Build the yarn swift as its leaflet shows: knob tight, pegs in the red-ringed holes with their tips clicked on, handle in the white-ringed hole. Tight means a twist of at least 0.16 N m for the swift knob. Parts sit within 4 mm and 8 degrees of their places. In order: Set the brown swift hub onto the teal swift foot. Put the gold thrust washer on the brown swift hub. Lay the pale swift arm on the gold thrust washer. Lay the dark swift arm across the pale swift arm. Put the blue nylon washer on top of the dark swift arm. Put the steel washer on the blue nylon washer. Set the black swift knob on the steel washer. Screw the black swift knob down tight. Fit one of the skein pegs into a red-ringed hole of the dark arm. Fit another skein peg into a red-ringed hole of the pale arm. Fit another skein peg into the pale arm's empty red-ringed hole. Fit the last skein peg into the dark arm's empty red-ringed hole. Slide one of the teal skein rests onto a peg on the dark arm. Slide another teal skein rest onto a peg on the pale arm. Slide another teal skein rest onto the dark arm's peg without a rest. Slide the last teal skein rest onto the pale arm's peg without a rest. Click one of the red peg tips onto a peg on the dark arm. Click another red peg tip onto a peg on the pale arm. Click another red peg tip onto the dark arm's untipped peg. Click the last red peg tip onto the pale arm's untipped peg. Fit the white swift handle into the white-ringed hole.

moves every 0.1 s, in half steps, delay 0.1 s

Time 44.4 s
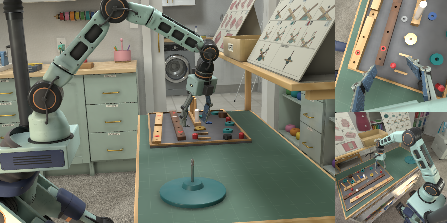C512 R524594622481594529586501552086e461491586

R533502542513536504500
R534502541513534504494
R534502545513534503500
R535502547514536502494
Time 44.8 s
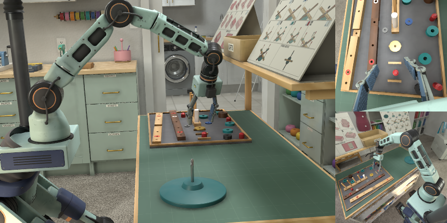C512 R531595630486591540595501531075e463493586

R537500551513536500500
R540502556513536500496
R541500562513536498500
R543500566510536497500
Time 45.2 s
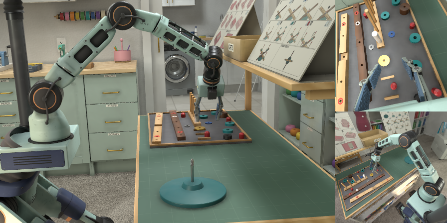C512 R538595641497586551600501504065e465495587

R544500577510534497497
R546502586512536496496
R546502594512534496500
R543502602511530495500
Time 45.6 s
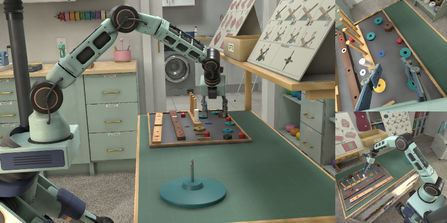C512 R548595658512582556598501478061e465498594

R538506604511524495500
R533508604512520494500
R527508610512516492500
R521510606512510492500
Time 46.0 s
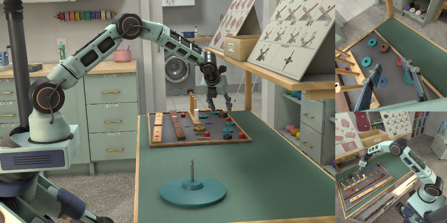C512 R556596680525577559591501460061e467505605

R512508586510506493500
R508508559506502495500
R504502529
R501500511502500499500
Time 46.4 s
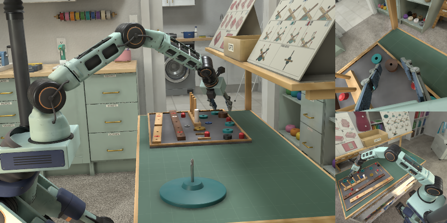C512 R559598698531572562589500455061e468513614

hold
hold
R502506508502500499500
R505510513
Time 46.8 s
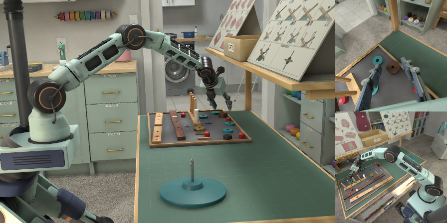C512 R559598700532572562589500455061e468513614

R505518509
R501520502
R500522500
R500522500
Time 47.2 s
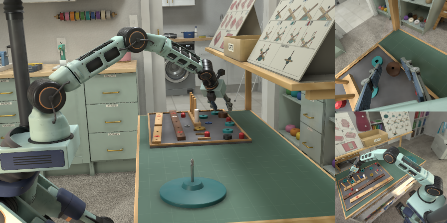C512 R560602701532571563589500455061e469516615

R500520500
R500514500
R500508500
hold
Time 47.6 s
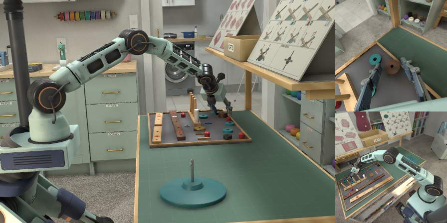C512 R560605701532571563589500455061e471518615

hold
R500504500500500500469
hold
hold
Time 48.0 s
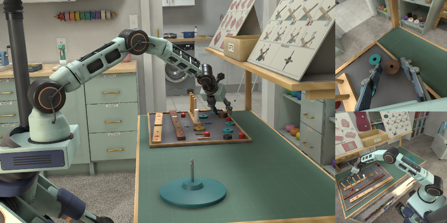C512 R560605701533570563589499454056e471518615

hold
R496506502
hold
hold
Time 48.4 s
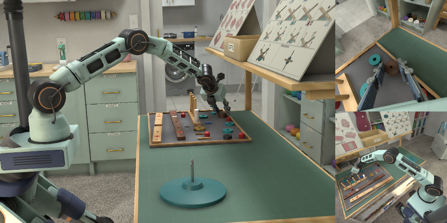C512 R560605701533570563589499454040e471518614

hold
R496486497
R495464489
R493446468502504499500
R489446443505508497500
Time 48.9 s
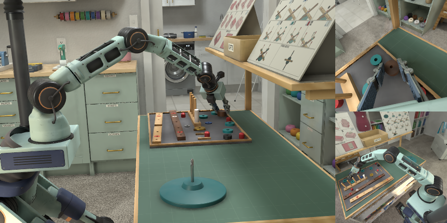C512 R559602700532571563589500455040e469515614

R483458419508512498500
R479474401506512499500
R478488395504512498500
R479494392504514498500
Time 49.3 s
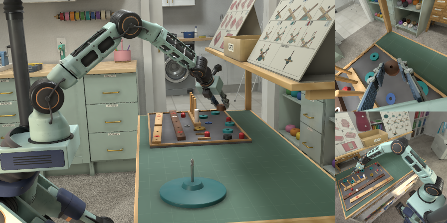C512 R555593681540567563584500446040e465498593

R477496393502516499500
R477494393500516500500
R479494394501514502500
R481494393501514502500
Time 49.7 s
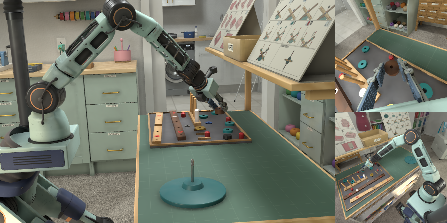C512 R551591660548566559578499437040e463493575

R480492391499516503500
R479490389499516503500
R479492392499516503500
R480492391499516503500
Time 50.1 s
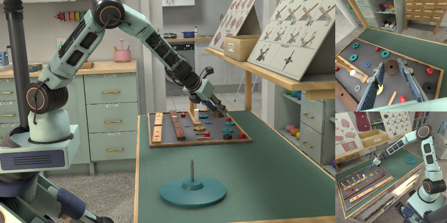C512 R547589637553566552570500429040e457490554

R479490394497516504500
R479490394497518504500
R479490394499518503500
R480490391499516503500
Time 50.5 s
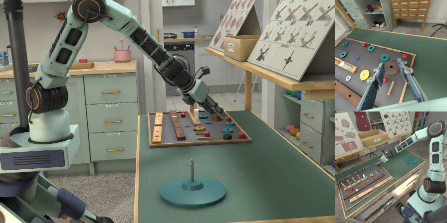C512 R543587614558568545561500421040e445485544

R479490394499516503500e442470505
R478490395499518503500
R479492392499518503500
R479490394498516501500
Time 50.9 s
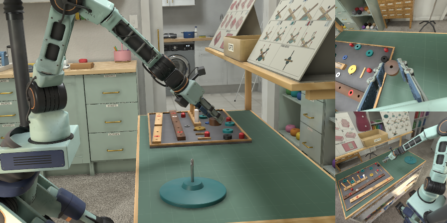C512 R538584587563569536549501413040e429478542

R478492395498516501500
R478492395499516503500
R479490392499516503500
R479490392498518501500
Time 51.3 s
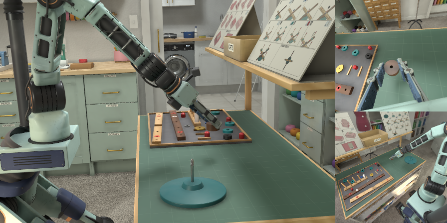C512 R534583567565570529539501408040e423475544

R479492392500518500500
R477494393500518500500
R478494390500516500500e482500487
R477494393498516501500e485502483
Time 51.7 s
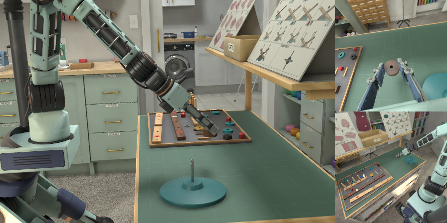C512 R530581544568570520527501404040e418473545

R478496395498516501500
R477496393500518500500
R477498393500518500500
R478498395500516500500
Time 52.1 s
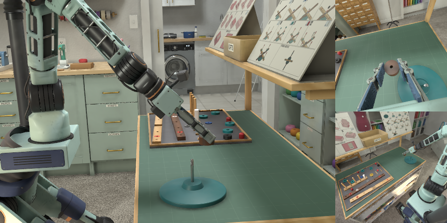C512 R525580521570570512515501401040e415474541

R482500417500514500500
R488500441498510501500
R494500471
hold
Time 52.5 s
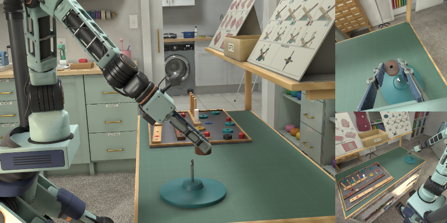C512 R521579501571571504505501400040e415476537

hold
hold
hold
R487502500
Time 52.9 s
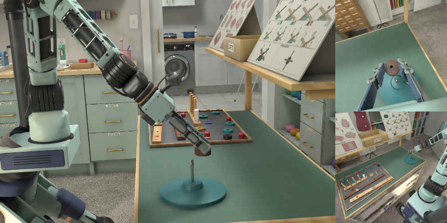C512 R521579501571571504505500400040e415476537

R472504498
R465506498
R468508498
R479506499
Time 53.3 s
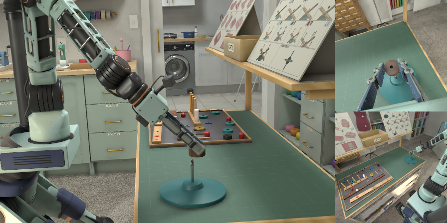C512 R517580501571571504505500400040e412475538

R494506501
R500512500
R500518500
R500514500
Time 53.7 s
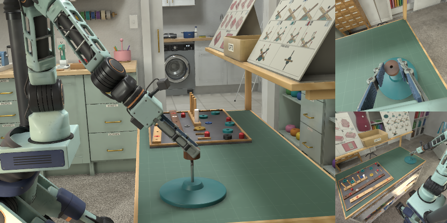C512 R514582501571571504505500400040e411475537

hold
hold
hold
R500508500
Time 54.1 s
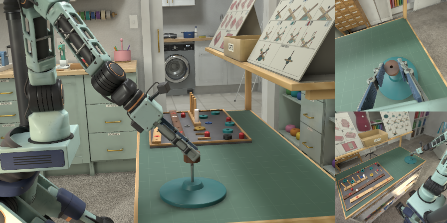C512 R514584501571571504505501400040e412476537

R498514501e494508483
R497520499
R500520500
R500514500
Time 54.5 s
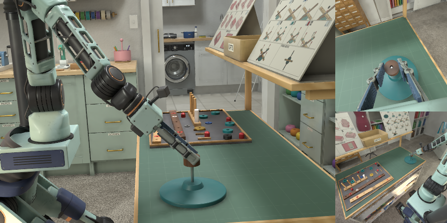C512 R514587501571570504505501400040e411477534

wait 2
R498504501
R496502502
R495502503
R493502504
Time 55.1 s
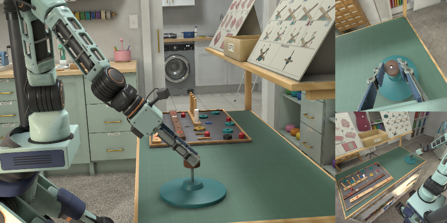C512 R514587501571570504505500400040e410478533

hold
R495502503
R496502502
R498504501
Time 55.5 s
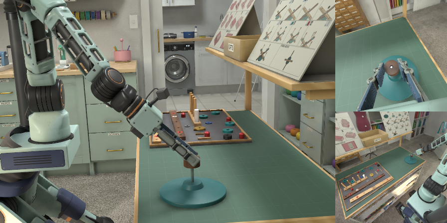C512 R514587501571570504505500400040e410478532

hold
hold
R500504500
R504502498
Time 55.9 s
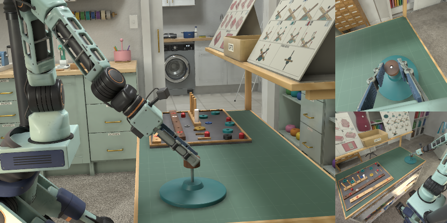C512 R514587501571570504505500400040e410478532

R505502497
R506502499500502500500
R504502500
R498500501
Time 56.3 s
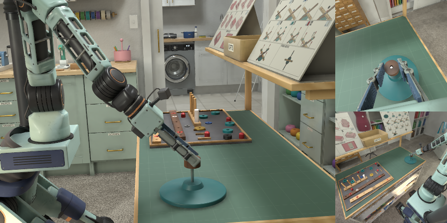C512 R514588501571571504505501400040e411478533

R496500505
R494500505
R496500500
R496500497
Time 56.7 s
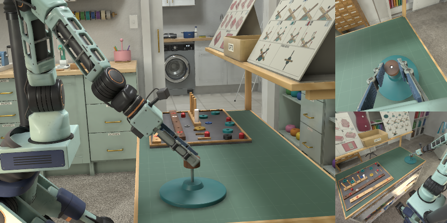C512 R514588501571570503504500400040e410478533

R499500494
R500500491
R500500496
R502500499
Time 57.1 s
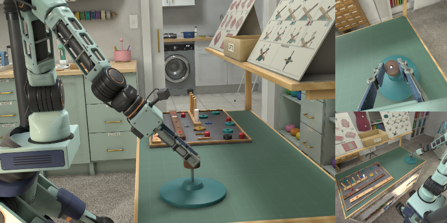C512 R514588501571571504505501400040e411478532

R502500504
R502500508
R501500506
R501502502
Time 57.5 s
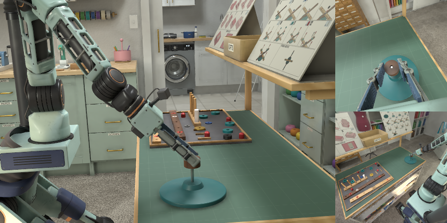C512 R514588501571571503504500400040e411477533

R499502498
hold
hold
R499500498
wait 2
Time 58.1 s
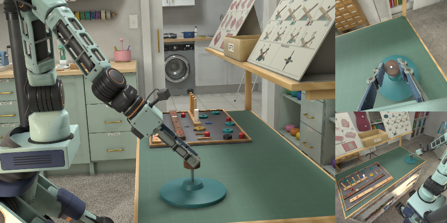C512 R514588501571571504504501400040e411478532

R500518500
R500534500
R499540498
R499536498
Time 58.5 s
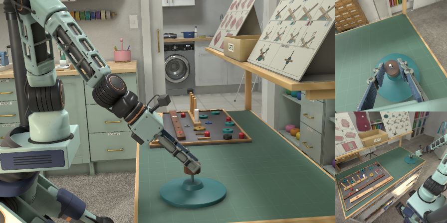C512 R514594501571571504505501400040e411481527

R499530498
R499524498
R499514498
hold
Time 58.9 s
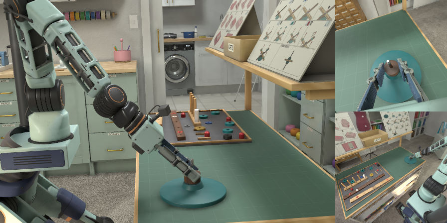C512 R514599501571571504505501400040e410484522

hold
R499500498500500500518
hold
R500500500
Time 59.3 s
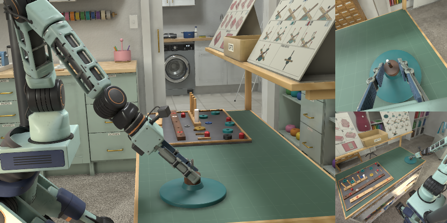C512 R514599501571571504505501400046e410484522

hold
R501498502
R504482503500498500500
R508464507498492501500
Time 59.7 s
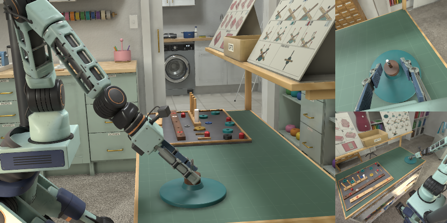C512 R514598501571571504505501400058e410484522

R519458515499482503500
R529462521500474504500
R534476527499468507500
R535488534499464507500
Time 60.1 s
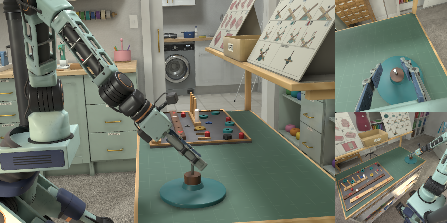C512 R519590505567573516523500403058e417480530

R535498538499464507500
R533502539496464506500
R531502543496464506500
R530504545496464506500
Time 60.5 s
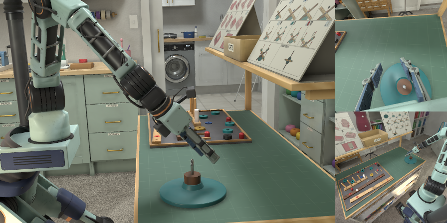C512 R526589514556576532548501412058e426484528

R527504549496464506500
R525504553494464505500
R521504559494464505500e534516501
R519502564494464505500e533514503
